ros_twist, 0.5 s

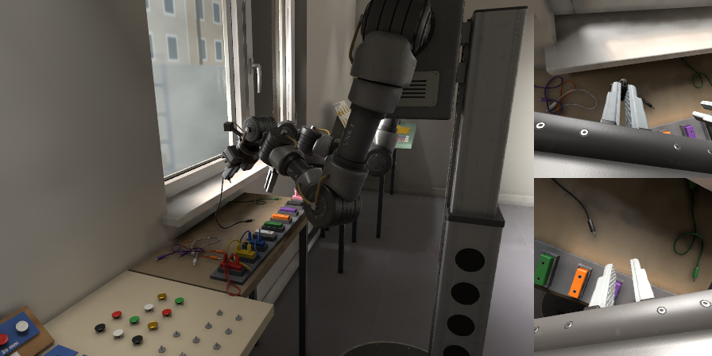R 503 -121 846, 30 9 -95, 59 -80 10, 22. L 554 66 938, 65 -22 -73, -35 -94 -3, 8. Base. Camera -11 1018 1235, 40 -88 -27, -91 -41 -2

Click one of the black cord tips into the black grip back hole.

right_twist: {linear: {x: 0.000, y: 0.001, z: -0.001}, angular: {x: 0.00, y: 0.00, z: 0.00}}
right_gripper: {position: 0.022}
left_twist: {linear: {x: 0.001, y: 0.002, z: 0.000}, angular: {x: 0.00, y: 0.00, z: 0.00}}
left_gripper: {position: 0.000}
cmd_vel: {linear: {x: 0.000, y: 0.000}, angular: {z: 0.294}}
